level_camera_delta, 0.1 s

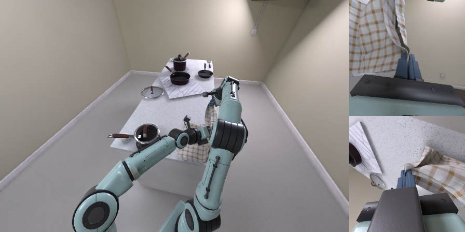R 245 469 602, -7 87 48, 24 48 -84, 2. L 195 465 365, 80 40 44, 54 -80 -26, 7. Camera 1622, 0 69 72, 100 0 0

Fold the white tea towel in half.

R509536497491514506498 L495539499485491490499
